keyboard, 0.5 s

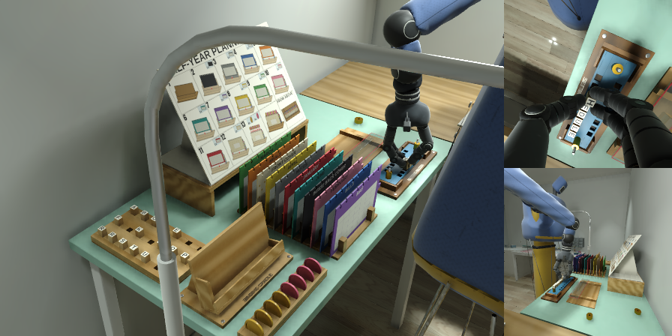R 419 792 1231, 15 99 -1, -94 14 30, 5, tips 0 -15 176, 15 12 177, -15 15 178. Base. Camera 856, 0 56 83, 100 0 0

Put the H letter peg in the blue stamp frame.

> f8 w1 x5
